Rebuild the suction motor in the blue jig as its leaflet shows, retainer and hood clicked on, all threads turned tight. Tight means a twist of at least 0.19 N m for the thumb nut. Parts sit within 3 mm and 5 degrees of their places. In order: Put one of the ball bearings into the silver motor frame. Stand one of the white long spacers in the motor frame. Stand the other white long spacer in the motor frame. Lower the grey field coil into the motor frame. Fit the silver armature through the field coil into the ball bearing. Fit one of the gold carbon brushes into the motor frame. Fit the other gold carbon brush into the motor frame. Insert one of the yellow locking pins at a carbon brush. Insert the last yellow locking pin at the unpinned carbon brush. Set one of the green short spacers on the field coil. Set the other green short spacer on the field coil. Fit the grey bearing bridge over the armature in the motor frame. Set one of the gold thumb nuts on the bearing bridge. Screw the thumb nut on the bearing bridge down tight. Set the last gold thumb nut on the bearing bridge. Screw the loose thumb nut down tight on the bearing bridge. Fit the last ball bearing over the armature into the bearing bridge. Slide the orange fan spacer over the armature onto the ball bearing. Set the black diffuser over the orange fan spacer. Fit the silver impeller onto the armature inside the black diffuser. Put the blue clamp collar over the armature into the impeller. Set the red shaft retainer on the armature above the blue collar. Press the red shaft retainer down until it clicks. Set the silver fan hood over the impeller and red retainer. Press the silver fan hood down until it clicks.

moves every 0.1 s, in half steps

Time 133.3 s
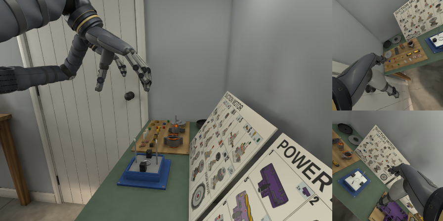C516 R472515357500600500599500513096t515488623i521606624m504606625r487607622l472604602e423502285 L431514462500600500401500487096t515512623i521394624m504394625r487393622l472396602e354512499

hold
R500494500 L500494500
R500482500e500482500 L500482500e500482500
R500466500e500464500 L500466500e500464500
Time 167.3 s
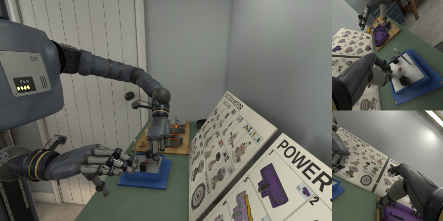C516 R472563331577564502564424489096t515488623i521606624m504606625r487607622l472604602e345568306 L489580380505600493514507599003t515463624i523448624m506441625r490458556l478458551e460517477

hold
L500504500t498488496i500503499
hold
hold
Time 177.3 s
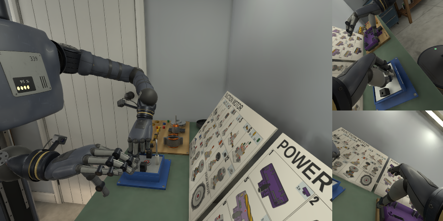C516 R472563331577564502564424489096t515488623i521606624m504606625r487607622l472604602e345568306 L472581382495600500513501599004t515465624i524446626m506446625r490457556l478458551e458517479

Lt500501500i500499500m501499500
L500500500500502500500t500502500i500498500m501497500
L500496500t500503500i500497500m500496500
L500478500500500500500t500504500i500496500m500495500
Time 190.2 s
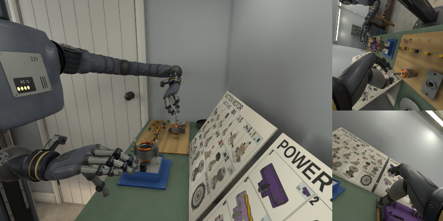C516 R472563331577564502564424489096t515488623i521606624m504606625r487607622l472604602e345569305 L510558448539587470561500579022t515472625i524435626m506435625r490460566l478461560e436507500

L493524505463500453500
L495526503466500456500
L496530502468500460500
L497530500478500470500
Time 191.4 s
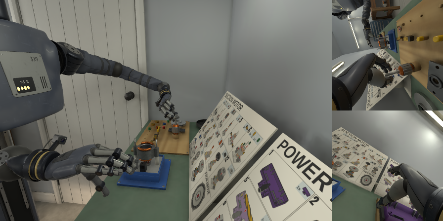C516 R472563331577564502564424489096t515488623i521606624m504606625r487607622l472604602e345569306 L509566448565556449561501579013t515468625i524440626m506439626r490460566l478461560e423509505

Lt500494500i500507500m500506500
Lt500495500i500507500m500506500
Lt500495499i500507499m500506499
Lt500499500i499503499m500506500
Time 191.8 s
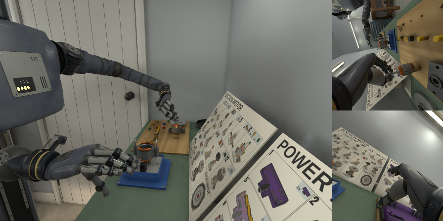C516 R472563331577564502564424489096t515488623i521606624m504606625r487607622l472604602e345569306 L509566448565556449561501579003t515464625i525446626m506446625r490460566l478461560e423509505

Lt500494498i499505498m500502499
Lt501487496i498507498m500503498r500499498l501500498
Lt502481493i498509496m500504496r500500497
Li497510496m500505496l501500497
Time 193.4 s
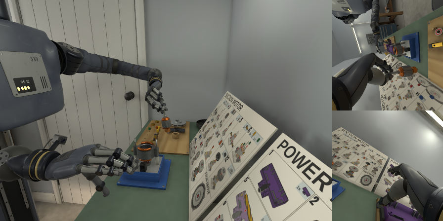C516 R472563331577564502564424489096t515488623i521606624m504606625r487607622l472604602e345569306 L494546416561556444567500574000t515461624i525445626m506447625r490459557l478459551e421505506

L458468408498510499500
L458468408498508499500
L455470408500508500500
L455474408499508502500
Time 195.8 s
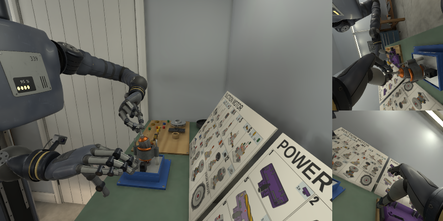C516 R472563331577564502564424489096t515488623i521606624m504606625r487607622l472604602e345568306 L476553382556556438574500567000t515461624i525446626m506448624r490457556l478458551e436516498

L508502499
L518506496
L522508495e516504490
L522508495
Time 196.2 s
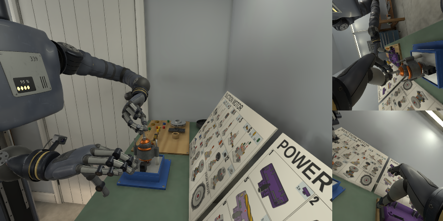C516 R472563331577564502564424489096t515488623i521606624m504606625r487607622l472604602e345568306 L480554381555556438574500567000t516461624i525445627m505448625r490457556l478458551e438517497

L518512496
L510518497
L506518499
L503514500
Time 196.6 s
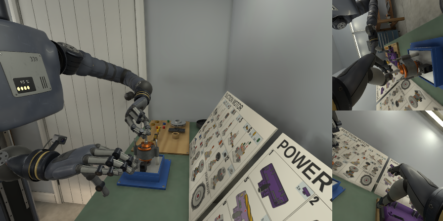C516 R472563331577564502564424489096t515488623i521606624m504606625r487607622l472604602e345569306 L481558381555556438574501567000t517461624i525444627m505448625r490457556l478458551e439519495

hold
Lt500486495
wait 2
L502500501t500493498i498507498m500501500
Lt501500500i500500501m500501500
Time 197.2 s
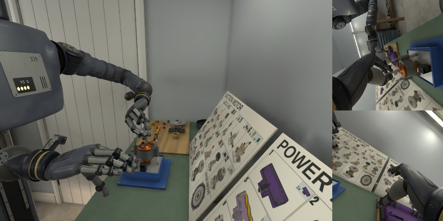C516 R472563331577564502564424489096t515488623i521606624m504606625r487607622l472604602e345569306 L481558381556556438574501567001t517462624i525444627m506448625r490457556l478458551e439520495

L502500501500502500500t500501500i500499500m500499500
L500496500t500503499i500498499m500497499
L498482499500500500500t499504500i499497499m500495500
L499464502500498500500t499507500i500492499m500492500r500501502l500501501
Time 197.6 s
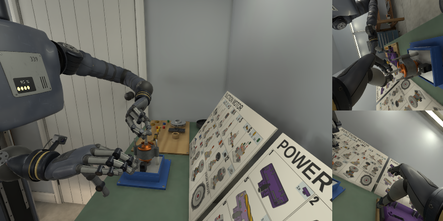C516 R472563331577564502564424489096t515488623i521606624m504606625r487607622l472604602e345569306 L482557381555556438574501567006t517465624i525441626m506445625r490457556l478458551e439519495

L500456510t499504500i499494499m500493500r500500504l501503503
L499458524t499502500i499498499r500501503l500501504
L498468547t499500500m501498500r500502506l501502504
L500478564r500502505l501501506
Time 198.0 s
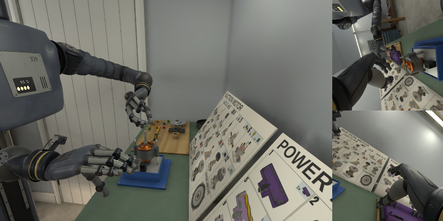C516 R472563331577564502564424489096t515488623i521606624m504606625r487607622l472604602e345569306 L482548386556556439574500567016t516469624i524437625m506438625r490459560l478460555e435514499

L500486558i500501500r500501505
L499492543r500500502l500500503
L501498521r500500502
L502500507
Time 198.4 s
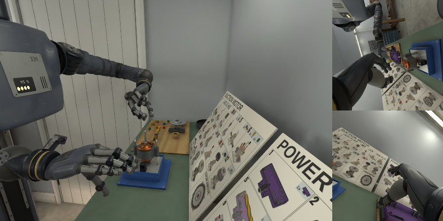C516 R472563331577564502564424489096t515488623i521606624m504606625r487607622l472604602e345569306 L481546396556556438574501567016t516469624i524437625m506438625r490460565l479461559e428511503

hold
L500500500
hold
Lt499505501i500494501m499503498
Lt499518503i498480503m499514486
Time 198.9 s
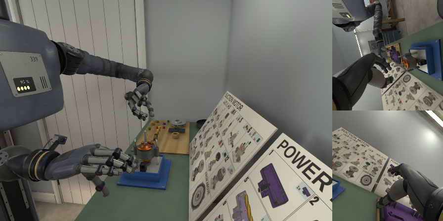C516 R472563331577564502564424489096t515488623i521606624m504606625r487607622l472604602e345569306 L482546396556556438574500567019t515471625i524434626m506440623r490460566l479461559e428510503

Lt499532501i497466501m499520467
Lt500536498i494465497m500512460
Lt501527496i494477495m500504466
Li495490497m501499482
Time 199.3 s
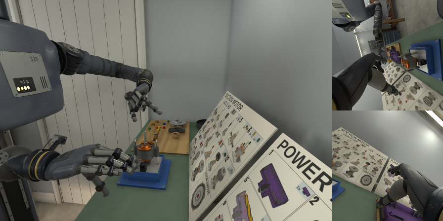C516 R472563331577564502564424489096t515488623i521606624m504606625r487607622l472604602e345569306 L482546396556556438574501567067t515509624i517396624m505456578r490460566l479461559e428511503

Li497497499
hold
hold
L500500513505506504500t500491501i500503501
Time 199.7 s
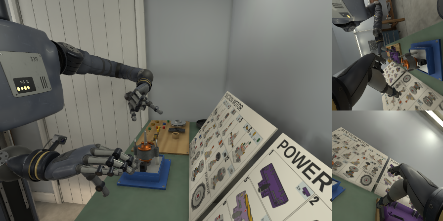C516 R472563331577564502564424489096t515488623i521606624m504606625r487607622l472604602e345569306 L482546396555556438574501567071t515512623i515395624m506456575r490460566l479461559e428511503

L500502528511512509500t500483502i500511502e506488499
L504516544522524517500t500484501i500511501
L506534553533534523500t500487500i500513500
L506542553539540525500t500488500i500511500
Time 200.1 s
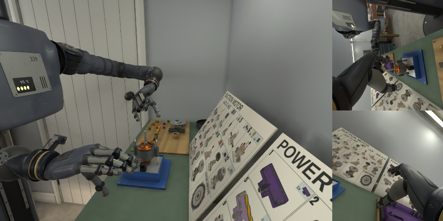C516 R472562331577564502564424489096t515488623i521606624m504606625r487607622l472604602e345569306 L481552406535573441586500551045t516493624i515410625m506456575r490460566l479461559e432510501

L507542549543542523500t500486500i500512500
L506544541546544519500t500486500i500512500
L504546534549544516500t500489500i500511500
L502550530548544513500i500512500e570506443
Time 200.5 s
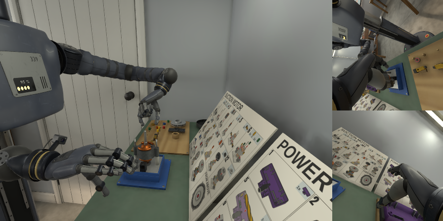C516 R472563331577564502564424489096t515488623i521606624m504606625r487607622l472604602e345569306 L481562415508592461598501522022t515478625i515424626m506457575r490460566l479461559e446514492

L503556525549542508500t500499499i500504499m500500499
L502564520550542504500t499500500i500503500
L499570514547540502500t500498500i500503500
L499562507534530499500t501492499i501510499m500500498r500500498l500500499
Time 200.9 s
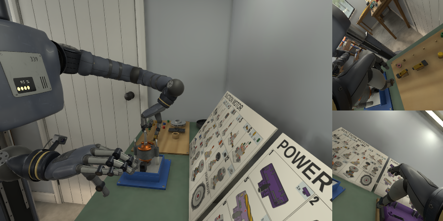C516 R472563331577564502564424489096t515488623i521606624m504606625r487607622l472604602e345569306 L481576421498600493600501493017t515476624i515430625m506457574r490460566l479461559e458516479

L499546502522520497500t500499500i500501500m500500501r499500500l501500500e524506466
L499524502512510497500t500494499i500506499m500500499r500500499e515496481
L500508500t499503501i499497501m500500501r500500501l500500501e506498492
L500502500500500500500e501500498
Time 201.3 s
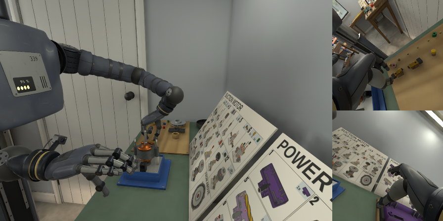C516 R472563331577564502564424489096t515488623i521606624m504606625r487607622l472604602e345568306 L482580421500600501599501486012t515473624i515433625m506457573r490460566l479461559e462517475

hold
hold
L500510497498490499500
L499524494498480499500
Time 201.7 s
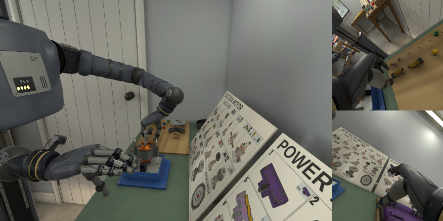C516 R472563331577564502564424489096t515488623i521606624m504606625r487607622l472604602e345568306 L482582421500600500600500491016t515475625i515431626m506457574r490460566l478461560e461517475

L498530496500480500500
L500528497500486500500
L500526497
L500524497498498499500
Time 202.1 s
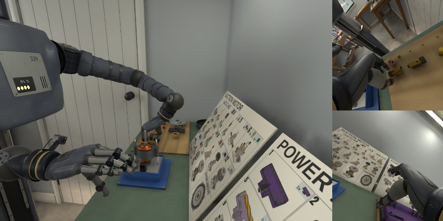C516 R472563331577564502564424489096t515488623i521606624m504606625r487607622l472604602e345568306 L481588420500600500600500500016t515475625i515431626m506457574r490460566l478461560e460520475

L498514499
hold
L500500500500500500500
hold
Lt500494500i500506500
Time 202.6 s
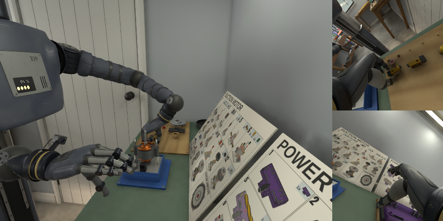C516 R472563331577564502564424489096t515488623i521606624m504606625r487607622l472604602e345568306 L481589420500600500600500500016t515475625i515431626m506457574r490460566l478461560e460521475

Lt500493500
Lt500493500i500507500
L500500500500502500500t500494500i500507500
Lt500495500i501507500
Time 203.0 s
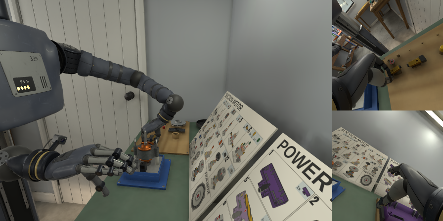C516 R472563331577564502564424489096t515488623i521606624m504606625r487607622l472604602e345568306 L481589420500600500600500499004t515467625i515439626m506457574r490460566l478461560e460521475

Lt501496498i501505498
L500500500500502500500t501488495i502512495m500500498r500500498l501500498
Lt502481492i503519492m500500497r500500497
Lt502479492i503520492m500500497l501499497
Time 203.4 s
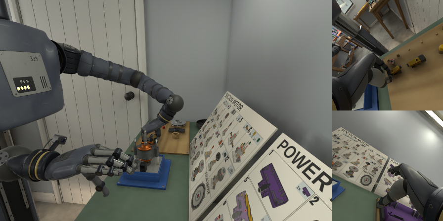C516 R472563331577564502564424489096t515488623i521606624m504606625r487607622l472604602e345568306 L481589420500600500600500498002t515466624i516441625m506456572r490460564l479461558e460521474

Lm500500497r500500497
L500496500m500500497r500500497l501500497
L500478500i504520492m500500497r500500497l500500498
L500456500500496500500m500500497r500500497l500500498
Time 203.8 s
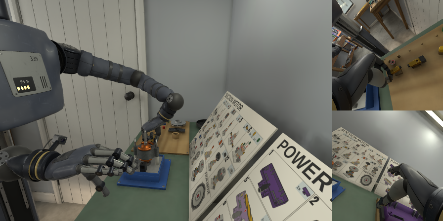C516 R472563331577564502564424489096t515488623i521606624m504606625r487607622l472604602e345568306 L481586420500600500600500498002t515466624i517441625m506456568r490460561l479460555e460521475

L499430494m500500497r500500497l500500498
L499410489500500500500e509462505
L497398475502504501500t504480493m500500497r500499498l500499498e521452493
L498400460503504500500e529446480
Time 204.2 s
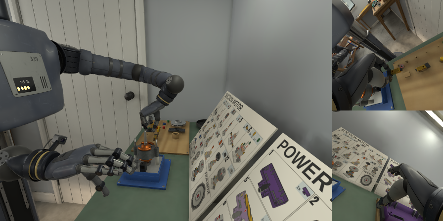C516 R472563331577564502564424489096t515488623i521606624m504606625r487607622l472604602e345569306 L481567416500600500600500498002t514465624i519441626m506456565r490459558l479460552e462513476

L497412439503504500500e538438461
L496424421502504501500t506481493i501521491m500499498r499499499l500499499e543440445
L493444405502504501500e545464426
L495462397502504501500e542482418
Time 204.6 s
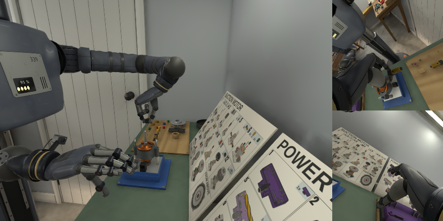C516 R472563331577564502564424489096t515488623i521606624m504606625r487607622l472604602e345569306 L480552399500600502600500495002t515465624i518441626m506455563r490458557l478459551e471502465

L494474391502504501500t505480493r500499499e538488410
L494478391500504500500
L493482390501506498500
L491490391
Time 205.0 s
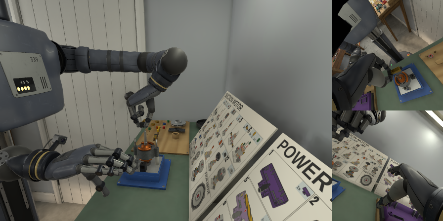C516 R472563331577564502564424489096t515488623i521606624m504606625r487607622l472604602e346569305 L479548376500600504600500491002t515465624i518441626m506455563r490458556l478458551e478500444

L494518398500504500500e511508402
L495548409500504500500e505518407
L495578432501504498500e498534425
L496594453501504498500t506480492r500499499e492550445
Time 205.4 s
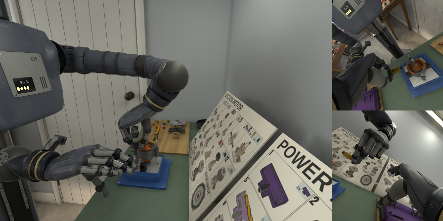C516 R472563331577564502564424489096t515488623i521606624m504606625r487607622l472604602e345569306 L478560358500600505599500489002t515465624i518441626m506455563r490458556l478458551e479504424

L498602473500504500500e490552461
L498600486e490548471
L499580494498502499500
L500554497
